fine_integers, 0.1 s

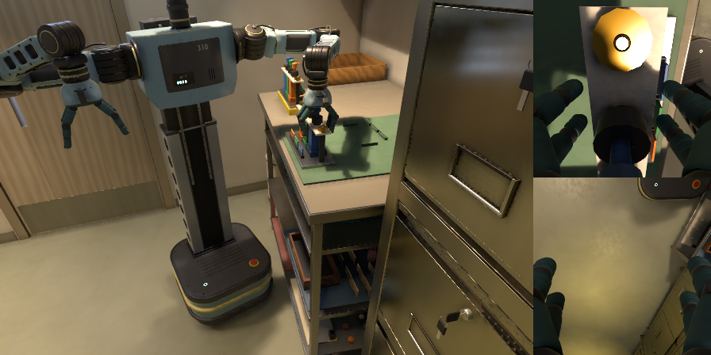R 301 -331 1093, 0 0 -100, 0 100 0, 112, tips 19 -66 131, 19 66 131, -19 66 131, -19 -66 131. L 374 294 972, 0 1 -100, -36 -93 0, 68, tips 18 42 131, 19 -42 131, -19 -42 131, -19 42 131. Base. Camera 1177 -307 1402, -76 39 -52, 48 87 -6
30090,-33097,109272,-8,-31403,-22,11170,1858,-6585,13116,1857,6569,13121,-1857,6569,13121,-1857,-6569,13122,37412,29420,97206,-30849,5666,51,6776,1831,4193,13112,1857,-4203,13098,-1857,-4190,13054,-1857,4198,13137,0,0,0

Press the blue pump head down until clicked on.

30175,-33010,109296,-7,-31380,19,11170,1858,-6583,13116,1857,6567,13122,-1857,6567,13122,-1857,-6567,13122,37327,29501,95704,-30859,5676,124,6866,1832,4261,13098,1857,-4229,13115,-1857,-4198,13047,-1857,4175,13140,15,-11,0
